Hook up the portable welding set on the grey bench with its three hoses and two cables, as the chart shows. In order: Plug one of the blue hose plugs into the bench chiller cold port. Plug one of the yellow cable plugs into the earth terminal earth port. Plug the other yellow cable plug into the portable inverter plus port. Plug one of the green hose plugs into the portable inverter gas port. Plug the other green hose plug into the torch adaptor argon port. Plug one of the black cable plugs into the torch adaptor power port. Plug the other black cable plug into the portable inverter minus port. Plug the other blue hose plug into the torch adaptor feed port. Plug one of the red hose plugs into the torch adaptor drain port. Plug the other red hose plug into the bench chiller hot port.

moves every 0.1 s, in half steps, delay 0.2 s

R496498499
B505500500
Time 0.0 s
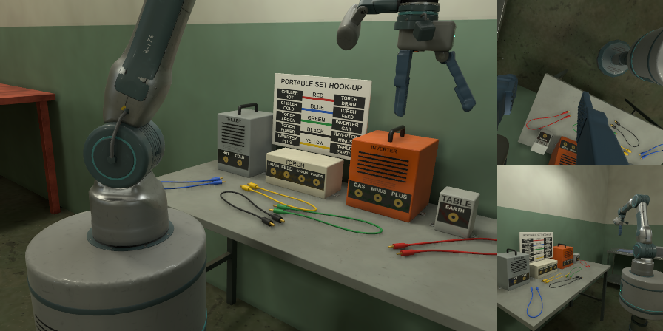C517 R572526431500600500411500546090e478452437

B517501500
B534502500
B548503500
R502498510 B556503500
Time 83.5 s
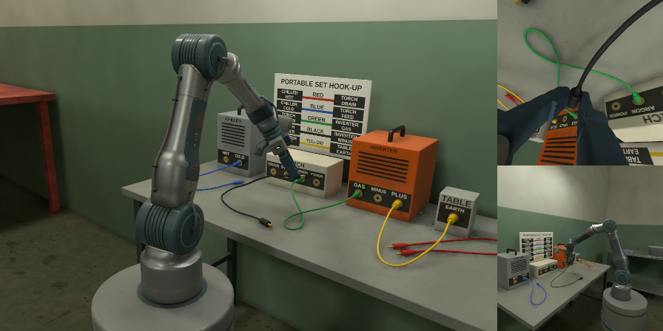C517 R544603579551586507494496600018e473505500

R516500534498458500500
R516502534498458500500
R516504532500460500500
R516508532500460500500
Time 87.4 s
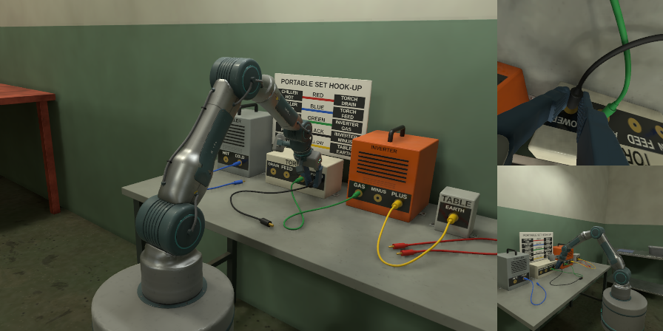C517 R562621609528588539419500559019e494519518

R508498513502498498500
R511498514
R511498514
hold
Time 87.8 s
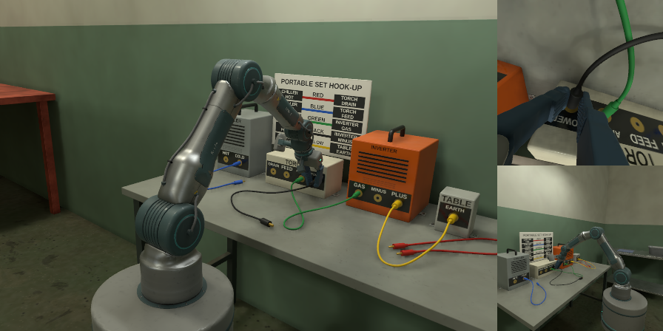C517 R563622610528588539419500558019e494520519

hold
R500498502
R497498494
R495498493
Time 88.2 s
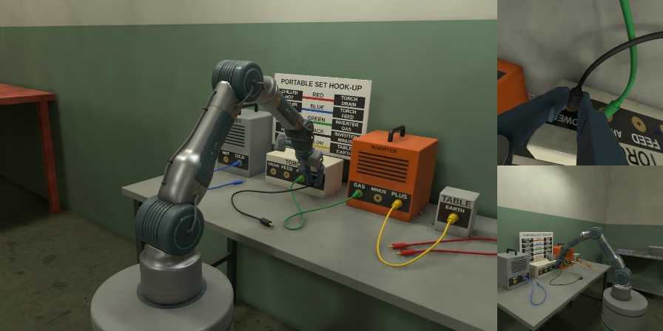C517 R563621610528588538419500559019e494520519

hold
hold
R497496496500500500514
R497494496
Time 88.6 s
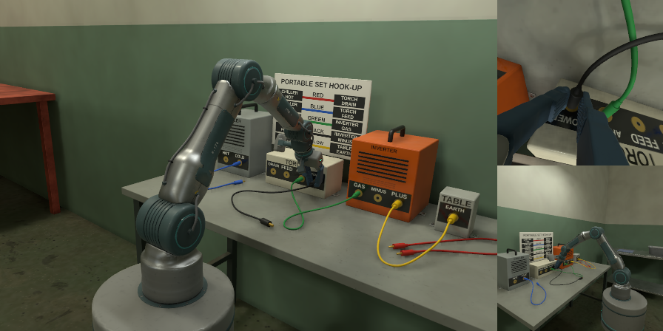C517 R563621610529587540419500558018e494519518

R490482488
R481464477500502500500
R466442460500506500500
R456434447500512502500
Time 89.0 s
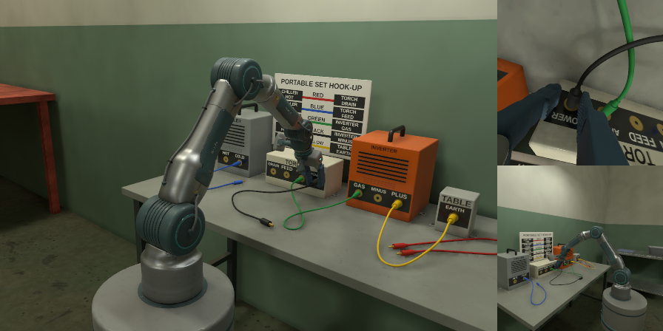C517 R561617607529587540419500559033e492517516

R451444444500522502500
R454464448502532502500
R459486455502538500500
R464496460500540502500
